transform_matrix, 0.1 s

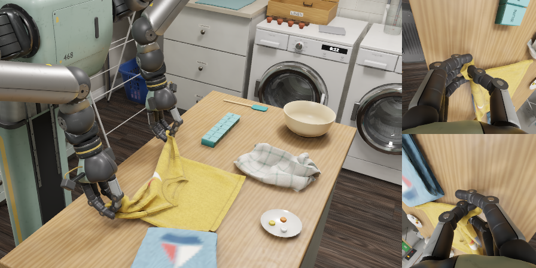R 425 -264 44, 37 0 -93, -93 0 -37, 0, tips 0 7 141, 23 -14 139, 0 20 152, -23 -14 139. L 367 90 54, 30 1 -95, 95 0 30, 1, tips 0 5 142, 23 -3 144, 0 -13 148, -23 -5 144. Base. Camera 926 -889 708, -37 79 -50, 89 45 6
right matrix: 0.004 -0.930 0.367 0.425 -1.000 -0.003 0.004 -0.264 -0.003 -0.367 -0.930 0.044; gripper: 0.000; thumb: 0.000 0.007 0.141; index: 0.023 -0.014 0.139; middle: 0.000 0.020 0.152; ring: -0.023 -0.014 0.139
left matrix: -0.004 0.954 0.299 0.367 1.000 0.002 0.007 0.090 0.006 0.299 -0.954 0.054; gripper: 0.001; thumb: 0.000 0.005 0.142; index: 0.023 -0.003 0.144; middle: 0.000 -0.013 0.148; ring: -0.023 -0.005 0.144
base: 0.000 0.000 0.000

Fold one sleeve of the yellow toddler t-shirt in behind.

right matrix: 0.004 -0.938 0.348 0.424 -1.000 -0.004 0.002 -0.263 -0.001 -0.348 -0.938 0.044; thumb: 0.000 0.027 0.124; index: 0.023 -0.013 0.139; middle: 0.000 -0.018 0.135; ring: -0.023 -0.015 0.138
left matrix: -0.004 0.965 0.261 0.348 1.000 0.003 0.002 0.091 0.001 0.261 -0.965 0.040; gripper: 0.000; thumb: 0.000 -0.001 0.139; middle: 0.000 -0.004 0.144; ring: -0.023 -0.004 0.144
